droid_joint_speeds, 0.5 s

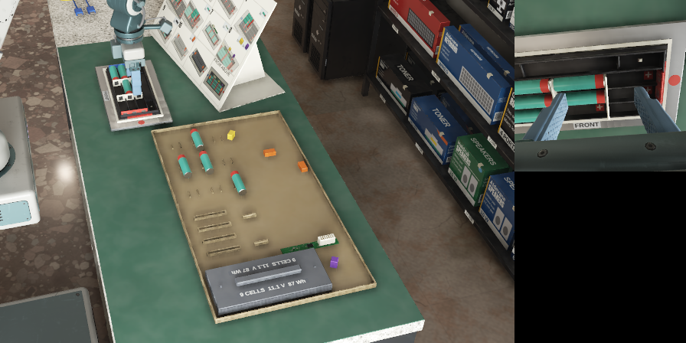R joints -28 30 5 117 -4 33 37, 436 243 64, 1 1 -100, -1 -100 -1, 75. Torso joints 548. Base. Camera 218 -1300 1105, 25 71 -65, 95 -30 4

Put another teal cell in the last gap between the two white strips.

[0.51, 0.02, -0.01, -0.05, 0.01, 0.04, -0.53, 0.32, 0.000, 0.000, 0.000, 0.000]
